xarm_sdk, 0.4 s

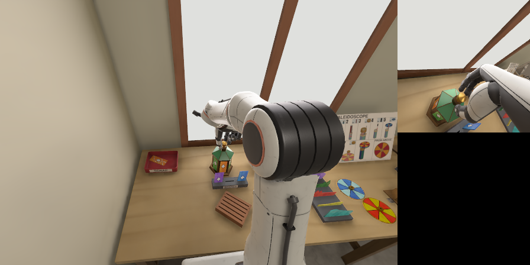R 645 -61 209, -1 0 -100, 66 -75 -1, 40, tips 21 36 177, 34 97 178, 9 97 178, -14 57 94, -30 55 84. Base. Camera 26 147 819, 76 -9 -64, -12 -99 0
arm.set_servo_cartesian([645.3, -61.4, 209.3, -179.5, 0.6, 41.1])
arm.set_gripper_position(249)
arm.move_thumb(21.4, 35.8, 176.6)
arm.move_index(34.0, 97.1, 178.0)
arm.move_middle(9.0, 97.1, 178.0)
arm.move_ring(-13.9, 57.2, 93.9)
arm.move_little(-30.4, 55.5, 84.2)
base.move(0.0, 0.0, 0.0)

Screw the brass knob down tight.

arm.set_servo_cartesian([644.8, -63.4, 210.6, -179.6, 0.0, 68.2])
arm.set_gripper_position(248)
arm.move_thumb(21.1, 36.4, 176.4)
arm.move_middle(9.0, 97.5, 178.1)
arm.move_ring(-13.9, 57.3, 93.2)
arm.move_little(-30.0, 55.4, 84.2)
base.move(-0.1, 0.0, 0.0)
